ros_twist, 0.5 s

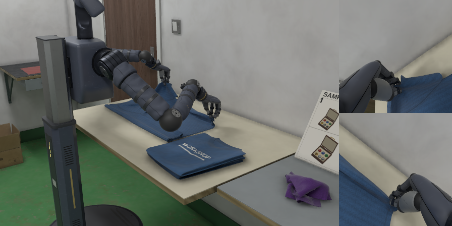R 580 -269 858, 16 -1 -99, 99 0 16, 0, tips 15 41 125, 22 52 126, 3 51 125, -12 47 122, -28 49 109. L 638 215 923, 16 0 -99, -99 -1 -16, 0, tips 15 -38 125, 22 -52 126, 4 -49 126, -13 -47 121, -28 -48 109. Base. Camera -634 -1620 1489, 55 77 -32, 81 -58 -2

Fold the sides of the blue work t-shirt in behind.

right_twist: {linear: {x: -0.012, y: 0.001, z: 0.012}, angular: {x: 0.00, y: -0.03, z: 0.00}}
right_gripper: {position: 0.000}
right_thumb: {thumb_x: 0.000, thumb_y: 0.000, thumb_z: 0.000}
right_index: {index_x: 0.000, index_y: 0.000, index_z: 0.000}
right_middle: {middle_x: 0.000, middle_y: 0.000, middle_z: 0.000}
right_ring: {ring_x: 0.000, ring_y: 0.000, ring_z: 0.000}
right_little: {little_x: 0.000, little_y: 0.000, little_z: 0.000}
left_twist: {linear: {x: -0.022, y: 0.000, z: 0.017}, angular: {x: 0.01, y: -0.03, z: -0.02}}
left_gripper: {position: 0.000}
left_thumb: {thumb_x: 0.000, thumb_y: 0.000, thumb_z: 0.000}
left_index: {index_x: 0.000, index_y: 0.000, index_z: 0.000}
left_middle: {middle_x: 0.000, middle_y: 0.000, middle_z: 0.000}
left_ring: {ring_x: 0.000, ring_y: 0.000, ring_z: 0.000}
left_little: {little_x: 0.000, little_y: 0.000, little_z: 0.000}
cmd_vel: {linear: {x: 0.000, y: 0.000}, angular: {z: 0.000}}
